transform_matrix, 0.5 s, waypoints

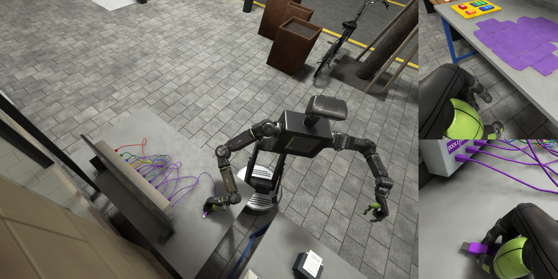R 509 -491 14, 54 -26 -80, -44 -90 -1, 1, tips 16 36 124, 17 60 125, 7 44 67, -10 40 59, -21 40 53. L 398 459 180, 40 -44 -80, -74 -67 0, 18, tips 15 -24 124, 15 -70 125, 7 -43 74, -10 -41 66, -21 -39 59. Base. Camera 841 -518 1310, -57 -3 -82, -17 98 8
right matrix: 0.718 -0.437 0.541 0.509 -0.353 -0.900 -0.257 -0.491 0.599 -0.007 -0.801 0.014; gripper: 0.001; thumb: 0.016 0.036 0.124; index: 0.017 0.060 0.125; middle: 0.007 0.044 0.067; ring: -0.010 0.040 0.059; little: -0.021 0.040 0.053
left matrix: 0.541 -0.740 0.401 0.398 -0.596 -0.673 -0.438 0.459 0.593 -0.002 -0.805 0.180; gripper: 0.018; thumb: 0.015 -0.024 0.124; index: 0.015 -0.070 0.125; middle: 0.007 -0.043 0.074; ring: -0.010 -0.041 0.066; little: -0.021 -0.039 0.059
base: 0.000 0.000 0.000

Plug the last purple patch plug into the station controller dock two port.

right matrix: 0.718 -0.437 0.542 0.510 -0.353 -0.899 -0.258 -0.492 0.600 -0.006 -0.800 0.056; gripper: 0.000; thumb: 0.017 0.048 0.120; index: 0.018 0.046 0.120; middle: 0.007 0.045 0.063; ring: -0.010 0.042 0.056; little: -0.022 0.042 0.050
left little: -0.022 -0.039 0.059
